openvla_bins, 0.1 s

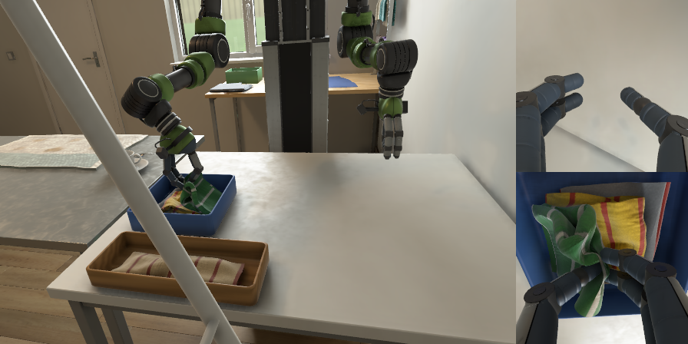R -188 28 843, 8 90 42, -98 -1 21, 0, tips 0 -8 143, 12 6 145, -12 5 145. L 342 -51 842, -1 100 0, 20 0 98, 39, tips 0 29 145, 12 -27 147, -12 -28 147. Base. Camera 451, -7 -90 -42

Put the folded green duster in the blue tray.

123 130 130 128 128 128 0 128 128 128 128 128 128 128 128 128 128 128 128 128 128 128 80 128 128 128 128 128 128 128 128 128 128 128 128
